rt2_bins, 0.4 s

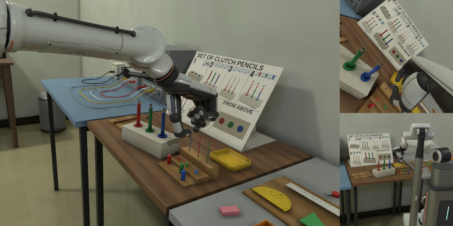R 573 196 85, 19 -14 -97, 91 41 12, 4, tips 24 48 154, 26 85 157, 9 62 105, -14 57 94, -30 56 84. Camera 249 -454 388, 34 89 -32, 94 -34 6

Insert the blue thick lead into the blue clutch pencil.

0 128 128 124 128 128 128 247 128 128 128 128 128 128 128 128 128 128 128 128 128 128 128
